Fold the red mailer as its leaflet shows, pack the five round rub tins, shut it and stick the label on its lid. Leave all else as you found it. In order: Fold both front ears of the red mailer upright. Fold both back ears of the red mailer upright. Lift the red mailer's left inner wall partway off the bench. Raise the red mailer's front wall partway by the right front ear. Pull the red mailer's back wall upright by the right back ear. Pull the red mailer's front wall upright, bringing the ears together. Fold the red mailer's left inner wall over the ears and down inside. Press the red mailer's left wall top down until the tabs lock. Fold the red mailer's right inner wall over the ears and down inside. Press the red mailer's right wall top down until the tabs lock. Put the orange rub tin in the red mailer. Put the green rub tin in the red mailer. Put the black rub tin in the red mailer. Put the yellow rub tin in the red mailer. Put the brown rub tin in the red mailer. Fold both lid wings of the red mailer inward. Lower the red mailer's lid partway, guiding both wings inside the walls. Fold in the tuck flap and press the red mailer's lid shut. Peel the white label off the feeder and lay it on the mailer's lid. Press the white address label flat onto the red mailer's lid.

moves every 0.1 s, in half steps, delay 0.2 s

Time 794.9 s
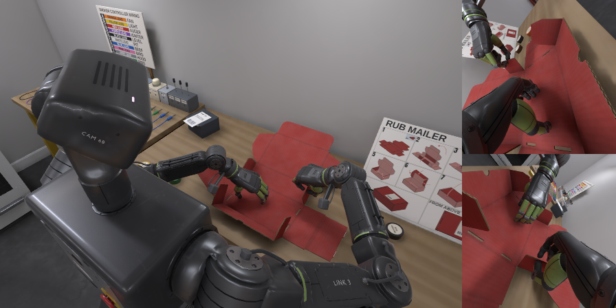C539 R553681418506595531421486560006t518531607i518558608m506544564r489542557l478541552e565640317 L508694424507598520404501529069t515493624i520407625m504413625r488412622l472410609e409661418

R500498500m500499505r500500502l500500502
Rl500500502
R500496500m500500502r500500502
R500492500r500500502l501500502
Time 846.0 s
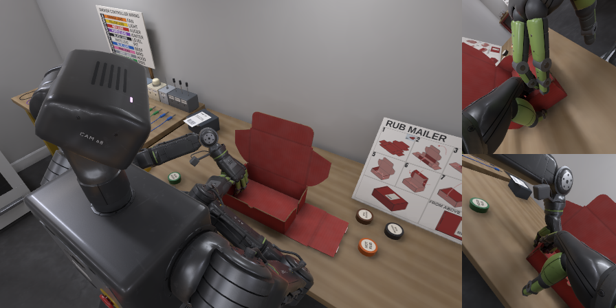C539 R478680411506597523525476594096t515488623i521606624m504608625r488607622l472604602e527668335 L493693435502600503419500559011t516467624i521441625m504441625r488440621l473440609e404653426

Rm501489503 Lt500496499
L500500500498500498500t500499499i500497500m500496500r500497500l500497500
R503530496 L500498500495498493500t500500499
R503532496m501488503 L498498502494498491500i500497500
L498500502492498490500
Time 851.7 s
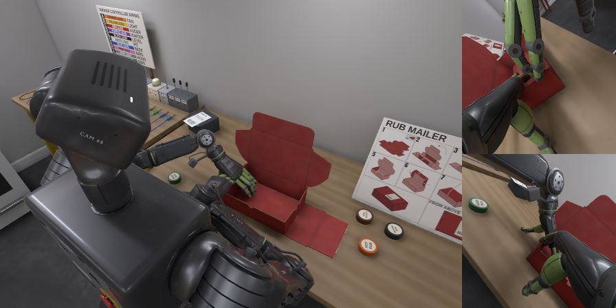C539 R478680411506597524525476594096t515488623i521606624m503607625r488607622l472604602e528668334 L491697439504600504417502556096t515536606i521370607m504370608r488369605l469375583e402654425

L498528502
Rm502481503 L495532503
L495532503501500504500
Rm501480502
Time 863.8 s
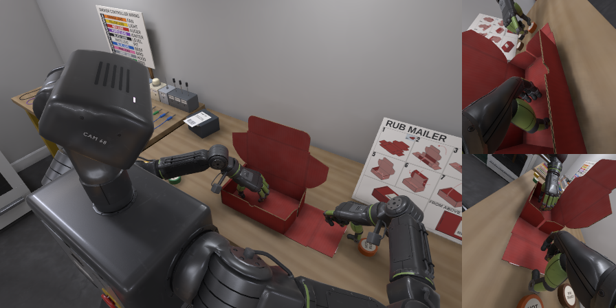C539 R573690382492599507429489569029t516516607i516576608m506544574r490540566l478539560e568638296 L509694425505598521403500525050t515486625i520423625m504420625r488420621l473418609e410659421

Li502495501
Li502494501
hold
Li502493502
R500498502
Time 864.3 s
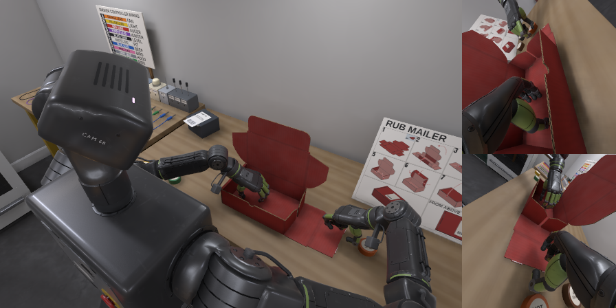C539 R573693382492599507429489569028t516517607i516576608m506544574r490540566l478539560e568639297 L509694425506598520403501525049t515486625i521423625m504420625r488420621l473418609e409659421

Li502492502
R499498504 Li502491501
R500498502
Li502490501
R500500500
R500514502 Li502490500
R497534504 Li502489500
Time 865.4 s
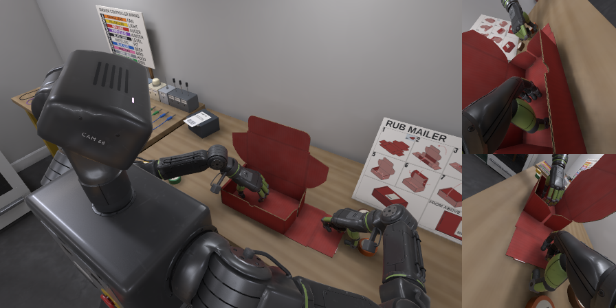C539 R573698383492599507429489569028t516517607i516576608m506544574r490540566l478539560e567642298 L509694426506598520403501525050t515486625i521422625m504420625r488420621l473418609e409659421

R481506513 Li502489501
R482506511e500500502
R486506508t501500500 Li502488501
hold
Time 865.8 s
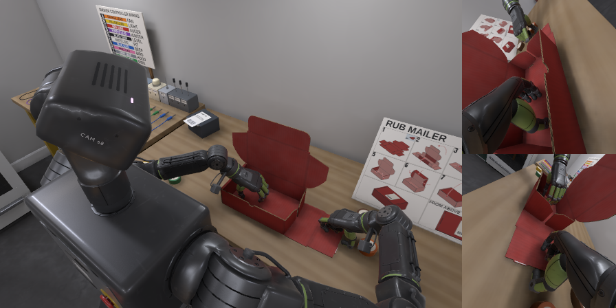C539 R571700384493599507429490570028t516517607i516576608m506544574r490540566l478539560e566643299 L509694425506598521403501525050t515486625i521422625m504420625r488420621l473418609e409659421

hold
R491496504
R491488504502500502500t502502499 Li502487501
R491478504505500505500
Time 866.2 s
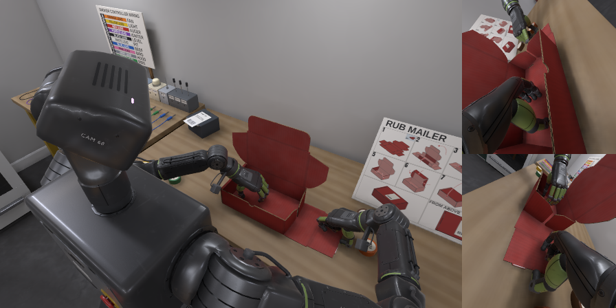C539 R570700385493600507429490570029t515516607i516576608m506544574r490540566l478539560e566642299 L509694425506598521403501525050t515486625i521422625m504420625r488420621l473418609e409659421

R491472504508500510500 Li502486501
R487466506514500515500
R484460509515500517500t502503498 Li502485501
R477456512515500517500
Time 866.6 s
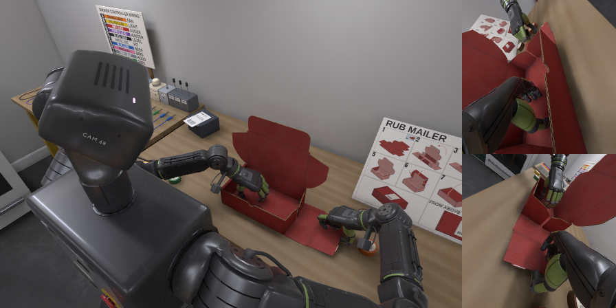C539 R570696385490599510429486569029t515516607i516576608m506544574r490540566l478539560e567642298 L509694425506598520403501525050t515486625i521422625m504420625r488420621l473418609e409659421

R473454515514500515500t502504498 Li502484501
R468462518510500512500
R468472520508500510500
R477486514 Li502484500
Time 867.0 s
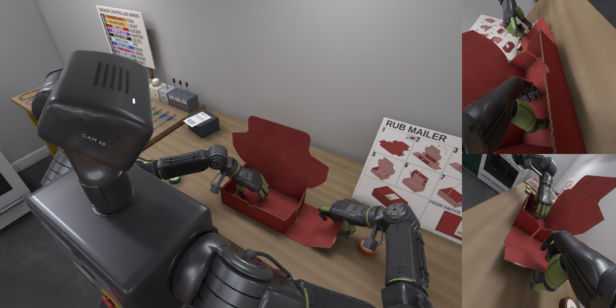C539 R567687387480596521432471567028t516517606i516576608m506544574r490540566l478539560e567642296 L509694425506598521403501525050t515486625i521422626m504420625r488420621l473418609e409659421

R489500506501498504500t502500500
R507518493503498507500t503499500 Li502484499
R524532482505500507500t503498501
R529548477507500507500t502498501
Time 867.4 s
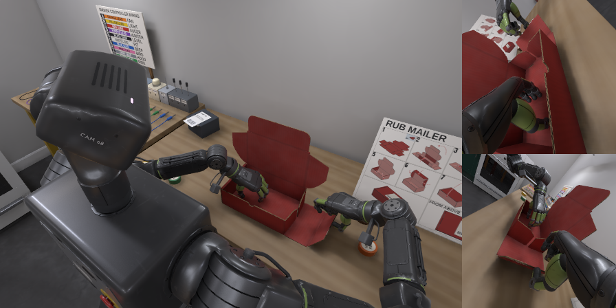C539 R564683389476594524433466566025t516520605i516576608m506544574r490540566l478539560e566642296 L509694426506598520403501525050t515486625i521421626m504420625r488420621l473418609e409659421

R524554480507500507500t502498501
R515550486506500509500t501498500
R505540497507500507500e491514515
R493524507505500505500
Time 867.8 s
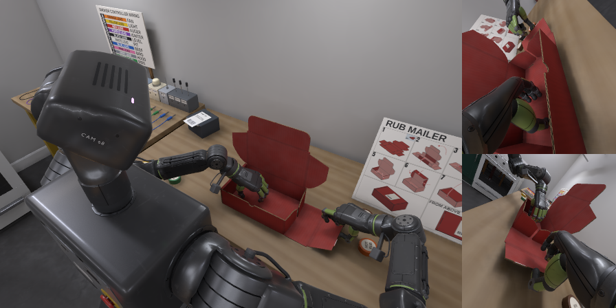C539 R569689386473592528434461564027t517518606i516576608m506544574r490540566l478539560e564645296 L509694426506598520403501525050t515486625i521421625m504420625r488420621l473418609e409659421

R481504513503500505500t499500500
R477484514505498507500t499501499
R477464516508498510500
R474444520510500510500t500504498 Li503483500
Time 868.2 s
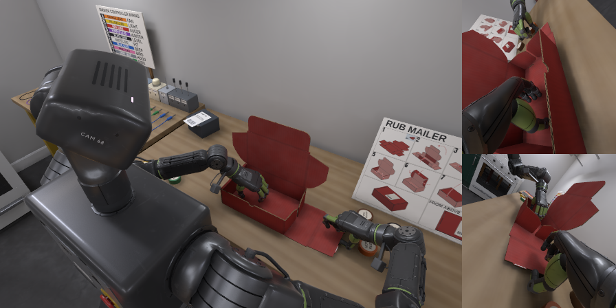C539 R570696385469590532436455563031t517514607i516576608m506544574r490540566l478539560e563647297 L509694426506598521403500525050t515486625i521421625m504420625r488420621l473418609e409659421

R470436521510500510500t500505498 Li503482500
R465436526t499505498 Li503482500
R462436530 Li503482500
R460434531500500500500e513480496
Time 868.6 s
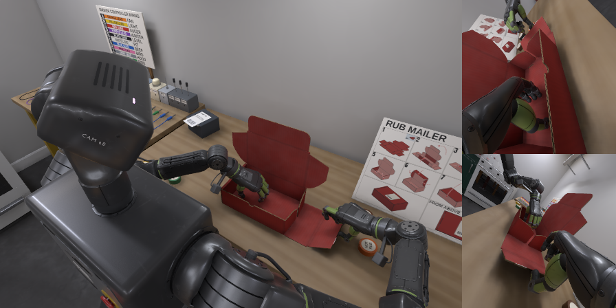C539 R567685386464586536439449560029t517517607i516576608m506544574r490540566l478539560e564646295 L509694426506598521403500525050t515486625i521421625m504420625r488420621l473418609e409659421

R453434534496500497500t500498501 Li502487501
R444446538491500492500
R439458544484500485500 Li502488500
R434468549479502480500
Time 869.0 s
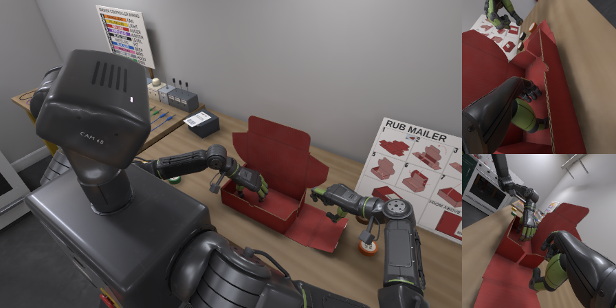C539 R557671393464586536438449560026t516519606i516576608m506544574r490540566l478539560e566643295 L508694426506598520403501525052t515486625i522418625m504420625r488420621l473418609e409659421

R434476551480502478500
R436488547483500483500 Li502488500
R446496539486500485500
R465500524492500490500 Li501489500
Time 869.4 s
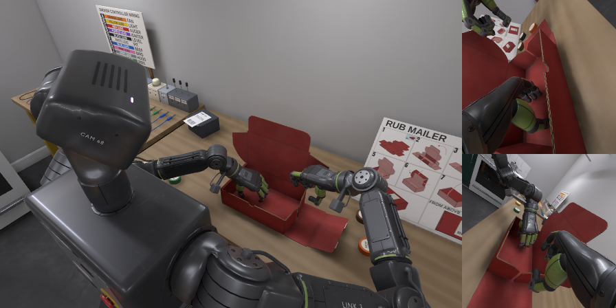C539 R544665403476594523433467566028t516517607i516576608m506544574r490540566l478539560e568638304 L509694426506598520403501525052t515486625i521419626m504420625r488420621l473418609e409659421

R490498508497500495500
R526486482502500502500e510486479
R557470458505500507500
R571462444508500510500 Li501490500
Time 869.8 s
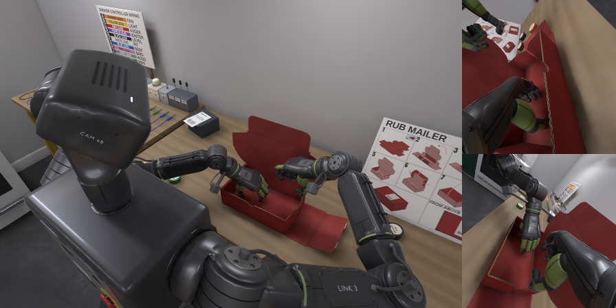C539 R536664408484597517430477568028t516517607i516576608m506544574r490540566l478539560e568637312 L509694426506598520403501525052t515486625i521419626m504420625r488420621l473418609e409659421

R567466447508500510500
R542480469
R514492490 Li502490501
hold
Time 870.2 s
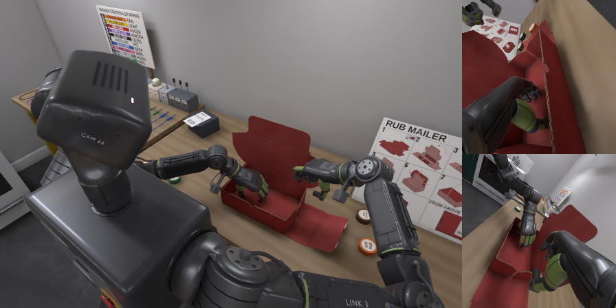C539 R549657398478595522432469567028t516517607i516576608m506544574r490540566l478539560e571633301 L509694425506598520403501525051t515486625i521420625m504420625r488420621l473418609e409659421

hold
hold
Li502491500
R502502500
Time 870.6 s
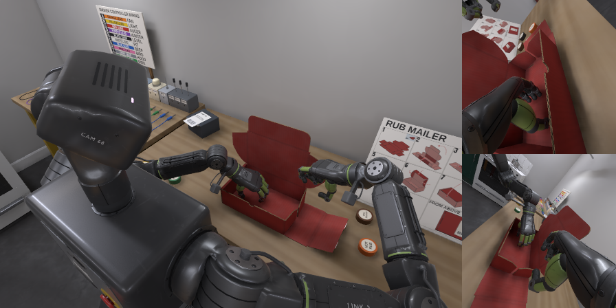C539 R551656397478595522432469566028t516517607i516576608m506544574r490540566l478539560e571633300 L509694426506598520403501525051t515486625i521420626m504420625r488420621l473418609e409659421

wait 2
R500500502
Li502491501
hold
Rt501498503i499503505m500500504r500500501
Rt502491512i500512514m499502520r500499513l501499504 Li502492501
Rt501481517i502522516m498523542r498511539l501500525
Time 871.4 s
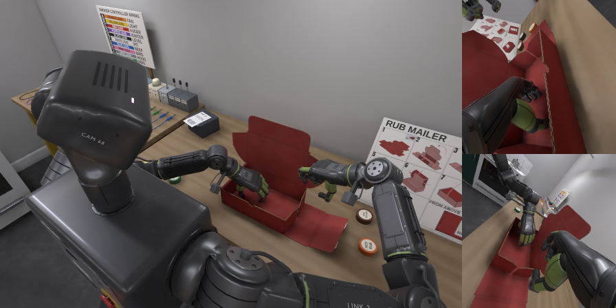C539 R551657397478595522432469566028t516517607i516576608m506544574r490540566l478539560e571633300 L509694426506598520403501525051t515486625i521420625m504420625r488420621l473418609e409659421

Rt496477512i504523509m498555544r497546552l497524545
Rt498482504i505514502m499552527r497561538l492558537
Rt499490499i503505499m500533506r500547513l493561514
Rm500516499r501524500l497535497
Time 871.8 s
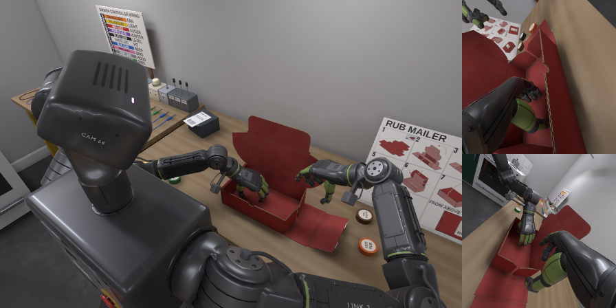C539 R551657397478595522432469566072t516498624i518601625m504568619r488553609l479541590e571633300 L509694426506598520403501525051t515486625i521420626m504420625r488420621l473418609e409659421

Rr500511498l500512496
R500500500500504500500t500506501i500496500m500493500r500496499l500496502
R500504500496520499500t500511501i500490500m500488500r500490499l500490504
R502510500492540499500t500514501m500488500r500489500l500492504
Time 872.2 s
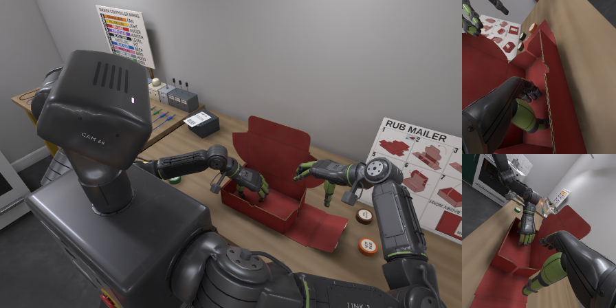C539 R551657397478595522432469566096t515488623i521602625m504604625r488603623l472599605e571633300 L509694426506598520403501525051t515486625i521420626m504420625r488420621l473418609e409659421

R500512500490548498500t499512500i501494498m500489500r500489500l501493502 Li501492500
R500512498490550498500t499504500i501494499m500495500r500495500
R500514500490550498500t500505500i500496500m500495500r500495500
R500516500490550500500i500499500m500499500l499502499
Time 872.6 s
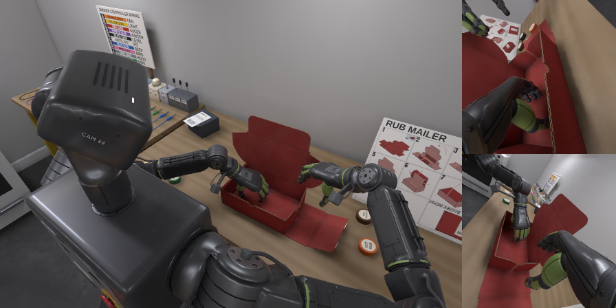C539 R551659397484596521450473582073t515503625i521591626m504590625r488591622l473590609e571631294 L509694426506598520403501525051t515486625i521420625m504420625r488420621l473418609e409659421

R500514500492550501500t501510500i500497500m500497500
R500516500492550499500t500501500i500498500m500499500
R500518502490550498500t500507500i500494500m500497500 Li502493501
R499520504490550498500t499497500i500501500m500501500l499504499
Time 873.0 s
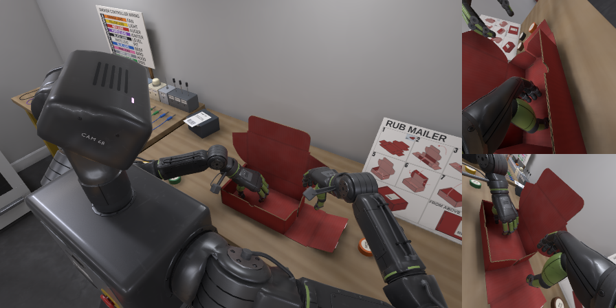C539 R552662396492598518484480597062t515509625i521587625m504586625r488586622l473585610e571629290 L509694425506598520403501525051t515486625i521420625m504420625r488420621l473418609e409659421

R501522504490552498500i500501500m500501500
R499528504490550498500l499504499
R499538504490550498500l499503499e489530539
R499550504492546499500t500499500
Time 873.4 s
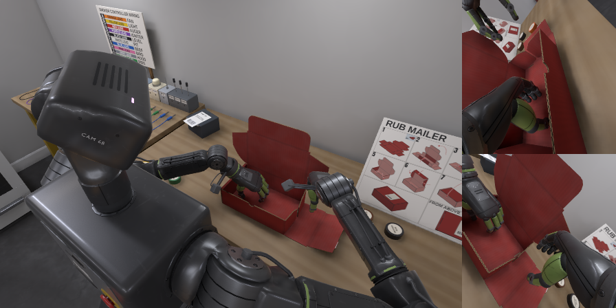C539 R552666396498599514515486598059t515511625i521584625m504585625r488586622l473586610e570634294 L509694426506598520403501525051t515486625i521420625m504420625r488420621l473418609e409659421

R495572505494530499500l500502499
R493588505496512499500 Li502493502
R495560503498504500500
Rl499502499 Li502493501
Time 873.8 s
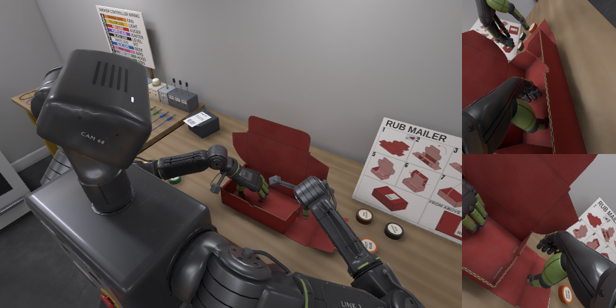C539 R552675397503600507548492588062t515508625i521585625m504586625r488586622l472588610e567641301 L509694426506598520403501525051t515486625i521420625m504420625r488420621l473418609e409659421

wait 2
R500500500
R498500502t500493500i500507500m500506500r500506500l500506498
R490500508t501484500i500518500m500518500r500518500l499517493
R481500515t501482499m500519500r500519500 Li501493500
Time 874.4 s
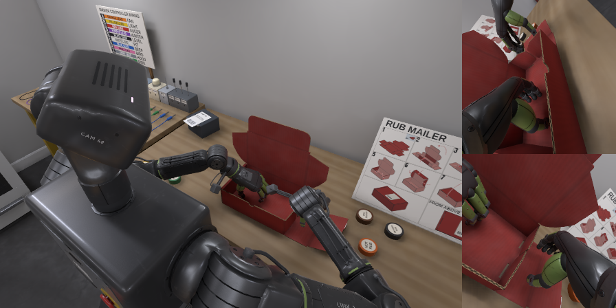C539 R551685397503600506550493586062t515508625i521585625m504586625r488586622l473586610e565645301 L509694426506598520403501525051t515486625i521421626m504420625r488420621l473418609e409659421

R476500518t500488498
R474498518i500504499l500506497
R474498518
R474500518i500503499l500503498
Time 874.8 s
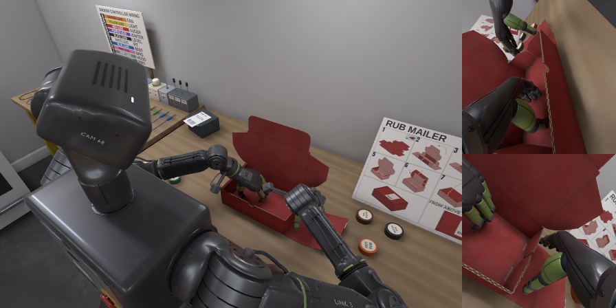C539 R548686399503600506550493586096t515491624i521603625m504604626r487605622l472600605e564646304 L509694426506598520403501525051t515486625i521420625m504420625r488420621l473418609e409659421

R474500520t500499500
R474498520i501502499
R474498520
R474500518t502500500e493504525
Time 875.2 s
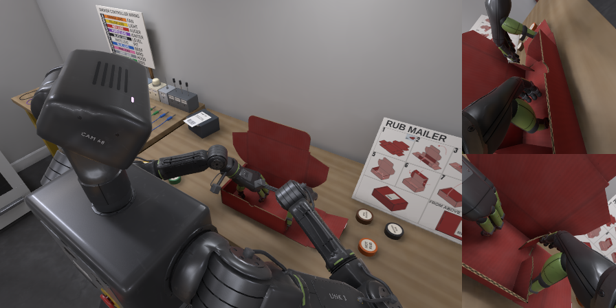C539 R543686403503600506551493586096t514488623i520605624m504606625r487606622l473602603e561649310 L509694425506598520403501525051t515486625i521420625m504420625r488420621l473418609e409659421

R472500517t504499500i501505498 Li502494501
R472500519
R474500520i500504499
R476500518t503498499i500503499
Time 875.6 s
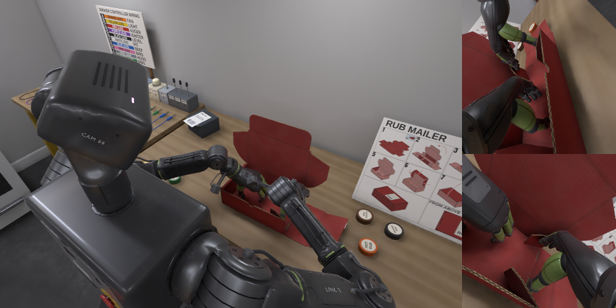C539 R537686407503600506550493586096t513489623i521602625m503605626r487606622l473602604e559650315 L509694425506598520403501525051t515486625i521421625m504420625r488420621l473418609e409659421

R486498510m501502499
Rt501498499
R500500500t502497499 Li502494501
R500500500
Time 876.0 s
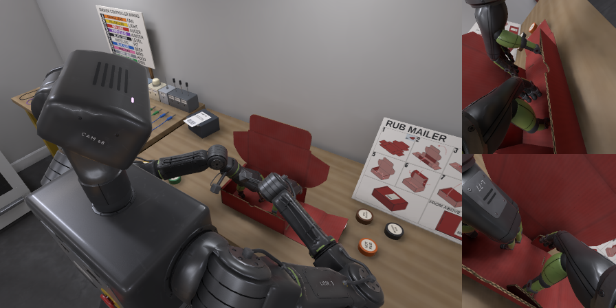C539 R532686410503600506550493586096t517489623i521606624m504605625r488606622l473602604e557652320 L509694426506598520403501525051t515486625i521420625m504420625r488420621l473418609e409659421

hold
Rm500501500
hold
Rt500499499
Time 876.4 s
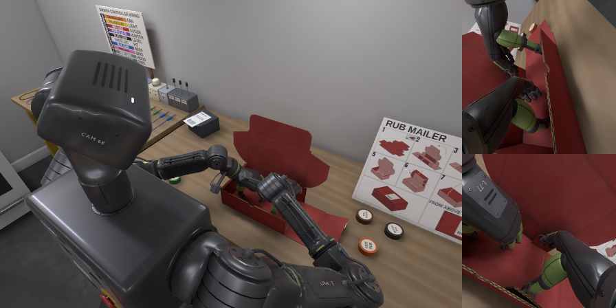C539 R532686410503600506550493586096t518487623i521606624m504607625r488606622l473602604e557652320 L509694426506598520403501525051t515486625i521420625m504420625r488420621l473418609e409659421

Rt499499499
hold
Rt497500500m500500501
Rt499501500
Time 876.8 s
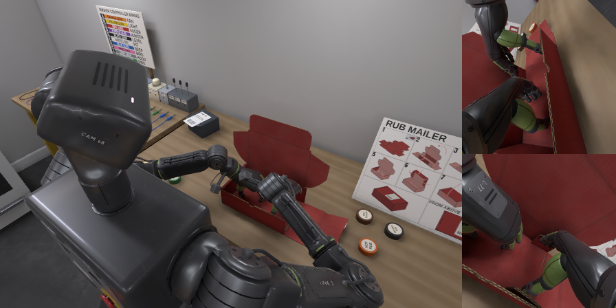C539 R532686410503600506550493586096t518487622i521606624m504607625r488606622l473602603e557652320 L509694426506598520403501525051t515486625i521420625m504420625r488420621l473418609e409659421

Rt497502500
R502502500502500498500t501501500
R505508505511500494500t500501500
R509514508518500489500t504500500m500501499 Li501495501
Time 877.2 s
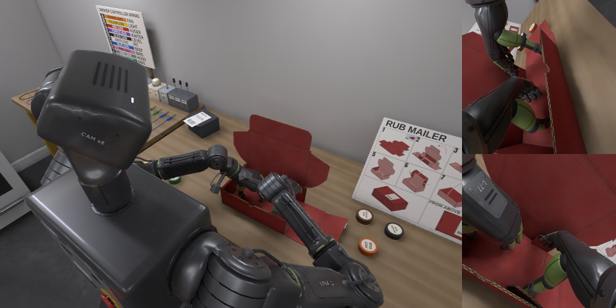C539 R532686410503600506550493586096t515489622i521606624m504606626r488606622l473602603e557652320 L509694426506598520403501525051t515486625i521420625m504420625r488420621l473418609e409659421

R511516508523500486500t501501500m500501499
R509516506521500488500t498501500
Rt502500500
R502500502500500500500t502500500
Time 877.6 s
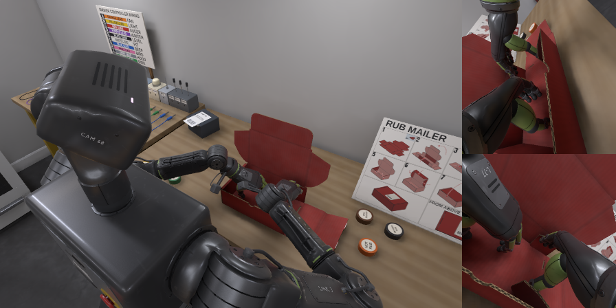C539 R534688412511597520549477584096t517490622i521606624m504605626r488607622l473602603e556654316 L509694426506598520403501525051t515486625i521420625m504420625r488420621l473418609e409659421

R494494497486500508500m499502499
R487488494475500516500t497500500m499503499
R481486492472500517500t501499500e505480538
R481488492475500516500t501499500
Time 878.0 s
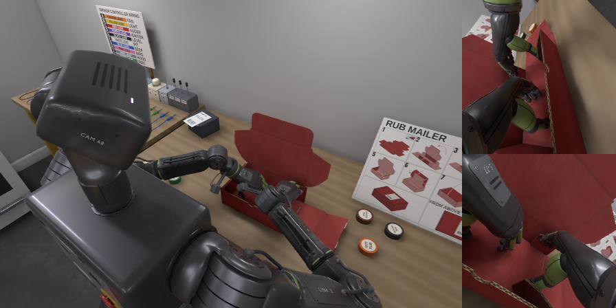C539 R533688411509598516549481585096t518491623i521606624m504606625r488607622l473603603e555655315 L509694425506598520403501525051t515486625i521421625m504420625r488420621l473418609e409659421

R489492494484500509500t501499500
R498484498495500503500t499498499m501500500
R506450499502500498500t497497498
R514418499507496497500t502496498
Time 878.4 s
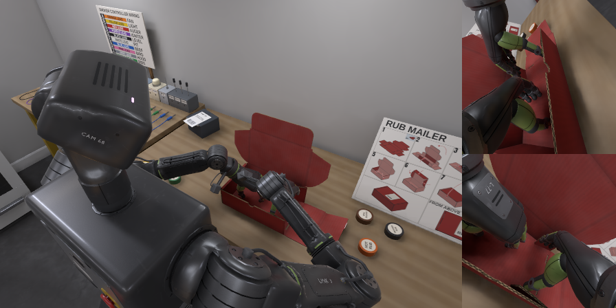C539 R530686409501600502550498586096t517494624i521606624m503608625r488607622l473603603e556652321 L509694425506598520403501525051t515486625i521421625m504420625r488420621l473418609e409659421

R527416489509482496500t502497499m500499500 Li502494501
R539438477509468498500t497498501
R545466468508458499500t498498501
R547486464508452499500t497499501
